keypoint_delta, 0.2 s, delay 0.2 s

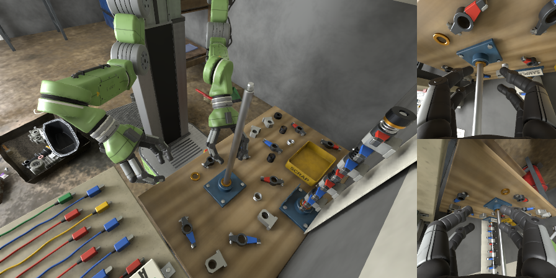R -104 436 274, 66 74 -13, 19 0 98, 48, tips 19 -32 147, 18 32 146, -18 32 147, -18 -32 146. L 88 470 345, 17 73 -66, 97 0 25, 46, tips 18 31 147, 18 -31 147, -18 -30 146, -18 30 146. Base. Camera 1285, 4 75 66, 100 -5 0

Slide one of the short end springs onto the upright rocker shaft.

R500500499500501496502501505t500500500i500500500m500500500r500500500 L570523477510501508504501499t500500500i500499500m500499500r500501500 B500500500
